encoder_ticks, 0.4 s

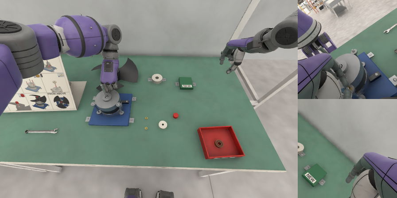R joints 86 64 -71 104 65 -61 29, 530 -268 202, 0 0 -100, 97 23 0, 22, tips 15 21 124, 15 73 126, 7 43 74, -10 40 66. L joints 99 26 -106 58 112 -100 -147, 474 206 89, 5 4 -100, 100 3 5, 0, tips 18 -34 106, 19 -55 108, 6 -45 63, -10 -43 56. Torso joints 503. Base. Head 4 55. Camera 115 5 536, 57 4 -82, 8 -100 0
3030,2778,1244,3234,2789,1356,2380,22,15,21,124,15,73,126,7,43,74,-10,40,66,3170,2345,840,2704,3321,906,375,0,18,-34,106,19,-55,108,6,-45,63,-10,-43,56,503,0,0,2048,2097,2675

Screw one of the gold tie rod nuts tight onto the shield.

3032,2779,1246,3236,2790,1354,2381,22,15,21,124,15,72,126,7,44,73,-10,40,66,3196,2334,800,2788,3221,891,206,0,19,-39,104,20,-49,105,6,-45,63,-10,-42,56,502,0,0,2048,2098,2675
